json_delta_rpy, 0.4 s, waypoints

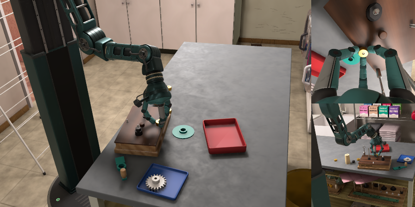R 510 29 68, 0 1 -100, -86 52 0, 25, tips 0 -21 152, 19 11 152, -18 10 152. Base. Camera 1213 -665 747, -61 59 -52, 73 68 -7

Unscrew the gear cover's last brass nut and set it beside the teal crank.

{"arm": {"rotation": {"roll": -0.2, "pitch": -0.2, "yaw": -52.2}, "grip": 0.21, "thumb": {"thumb_x": 0.0, "thumb_y": -4.0, "thumb_z": 0.2}, "index": {"index_x": 1.4, "index_y": 0.7, "index_z": 0.0}, "middle": {"middle_x": -2.0, "middle_y": 1.6, "middle_z": 0.5}}, "base": {"forward": 0.2, "left": 0.0, "turn_left": 0.0}}
